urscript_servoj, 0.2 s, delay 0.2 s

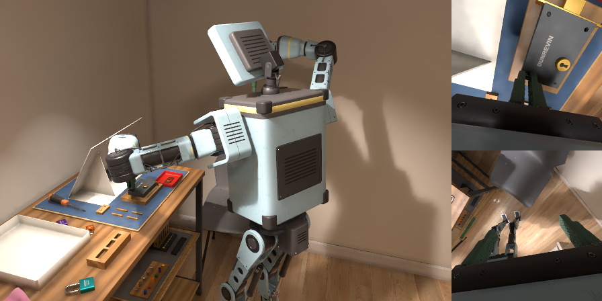R joints -16 137 32 92 131 -86 24, 436 -362 1259, 0 0 -100, 0 -100 0, 110. L joints 68 66 -69 100 -105 83 162, 431 405 924, 1 0 -100, -77 -64 -1, 8. Torso joints 508. Base. Camera -921 972 1728, 71 -58 -40, -62 -79 3
servoj([-0.2741, 2.3868, 0.5585, 1.6078, 2.2870, -1.5058, 0.4240]) # right
rq_move(0) # right
servoj([1.1861, 1.1472, -1.2062, 1.7444, -1.8248, 1.4525, 2.8359]) # left
rq_move(237) # left
set_torso([0.508])
set_base([0.000, 0.000, 0.0000])

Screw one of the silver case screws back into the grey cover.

servoj([1.1810, 1.1496, -1.2060, 1.7422, -1.8233, 1.4456, 2.8321]) # left
rq_move(254) # left
set_base([0.000, 0.000, -0.0004])
